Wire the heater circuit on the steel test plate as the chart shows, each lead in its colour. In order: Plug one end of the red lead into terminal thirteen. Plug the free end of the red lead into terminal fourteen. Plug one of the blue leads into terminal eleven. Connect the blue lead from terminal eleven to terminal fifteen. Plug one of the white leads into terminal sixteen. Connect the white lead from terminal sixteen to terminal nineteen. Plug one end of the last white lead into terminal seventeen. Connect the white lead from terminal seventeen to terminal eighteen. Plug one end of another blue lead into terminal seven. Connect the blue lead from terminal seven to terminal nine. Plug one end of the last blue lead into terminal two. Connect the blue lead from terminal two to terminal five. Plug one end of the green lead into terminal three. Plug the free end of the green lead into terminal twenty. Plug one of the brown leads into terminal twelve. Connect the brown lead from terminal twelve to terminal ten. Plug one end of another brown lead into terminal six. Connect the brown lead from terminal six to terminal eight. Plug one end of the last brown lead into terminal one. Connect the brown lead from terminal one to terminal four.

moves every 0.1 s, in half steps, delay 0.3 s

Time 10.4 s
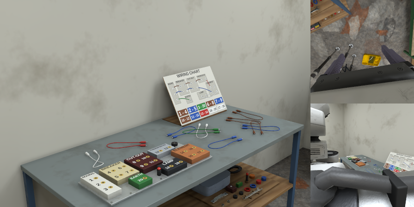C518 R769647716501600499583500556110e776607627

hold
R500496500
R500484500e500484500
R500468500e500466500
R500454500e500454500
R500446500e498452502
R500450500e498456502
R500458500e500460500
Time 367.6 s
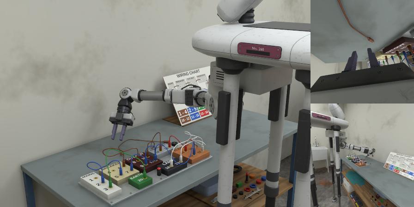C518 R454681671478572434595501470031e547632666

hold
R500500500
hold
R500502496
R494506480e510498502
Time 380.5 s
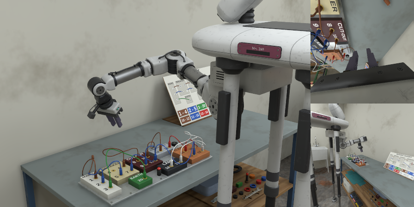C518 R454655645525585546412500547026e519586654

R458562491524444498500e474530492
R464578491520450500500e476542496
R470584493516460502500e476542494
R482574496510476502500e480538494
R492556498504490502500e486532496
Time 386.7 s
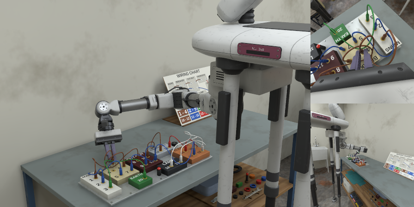C518 R453679604521577440406500467010e529629661

hold
hold
R502510496502500498500
R504520492
R504522492
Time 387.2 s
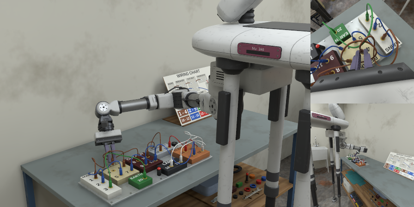C518 R453679604521578440406500467010e529629661

R502518498
R500518500
R500520500502500500500
R500526498504500500500
R500532498
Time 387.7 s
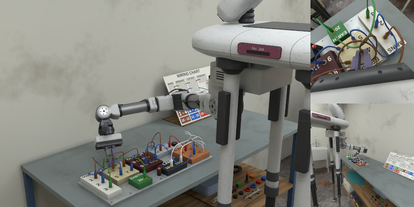C518 R454684603522578441406501467010e529632660

R500532498504500500500
R502522498
R500518498504500500500
R500512498502500500500
R500506498
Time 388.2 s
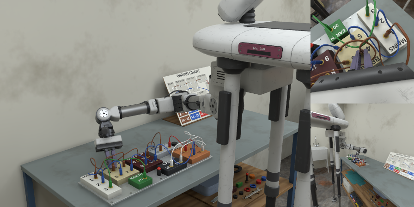C518 R454686603521578441406501467010e529633660

R500500500502500500500e500492502
Re500490502
R500500500500500500500
hold
hold
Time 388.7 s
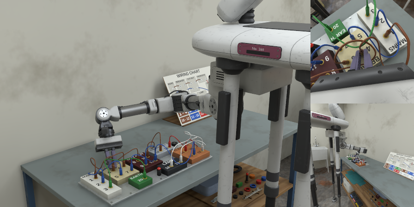C518 R454686603522578442406502467010e529632660

R500500500500500500516
hold
hold
hold
hold
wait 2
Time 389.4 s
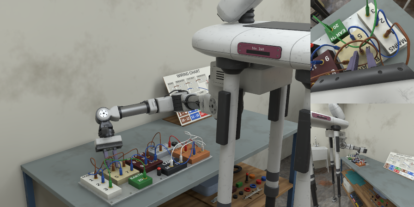C518 R454686603522578441406501467026e529632660

hold
R496482514500500500524
R489460530
R483434552e494462506
R477414566e490448506
R475400578e488440504
R475396576e486440500
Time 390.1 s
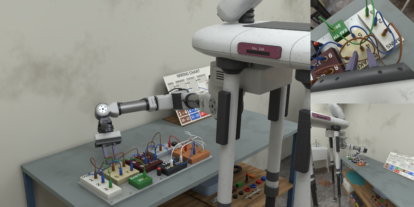C518 R452678609522578441406501467035e528628661

R487400548508500504500e492440502
R500410512516500506500e508440506
R510432488518500508500e516446508
R512458478516500506500
R508478484
